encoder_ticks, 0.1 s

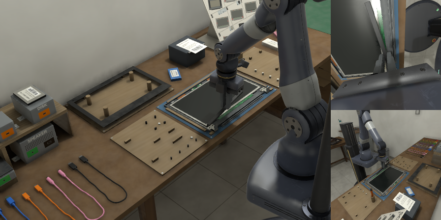R joints 17 24 111 1 45 72, 387 -97 856, 1 1 -100, -100 -1 -1, 10. Torso joints 440. Camera -263 1010 1816, 51 -61 -60, -80 -60 -7
2241,2326,3307,2057,2554,2863,10,440

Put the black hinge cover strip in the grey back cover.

2306,2330,3311,2049,2550,2900,8,439
